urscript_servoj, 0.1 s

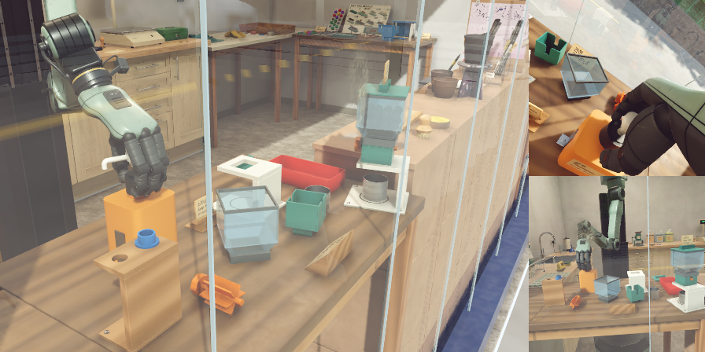R joints 46 8 115 19 -91 -26, 484 -298 152, 0 1 -100, 97 -23 0, 52, tips 20 21 149, 27 91 150, 5 92 150, -16 91 146. Torso joints 821. Camera 1003 -984 490, -35 86 -37, 92 38 1
servoj([0.8015, 0.1457, 2.0000, 0.3326, -1.5859, -0.4614])
rq_move(140)
set_thumb([0.020, 0.021, 0.149])
set_index([0.027, 0.091, 0.150])
set_middle([0.005, 0.092, 0.150])
set_ring([-0.016, 0.091, 0.146])
set_torso([0.821])

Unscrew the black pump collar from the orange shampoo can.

servoj([0.7096, 0.0977, 2.0602, 0.0926, -1.5170, -0.1311])
rq_move(141)
set_thumb([0.019, 0.021, 0.149])
